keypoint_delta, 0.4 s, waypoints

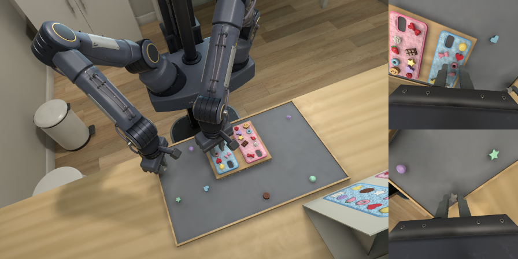R -241 796 391, 0 100 0, -27 0 -96, 19. L -49 766 425, 0 100 0, -84 0 -55, 24. Base. Camera 846, -14 82 55, 99 16 0

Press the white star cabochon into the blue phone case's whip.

R600466525511500488487500511 L634491457496501498503501503 B500500500
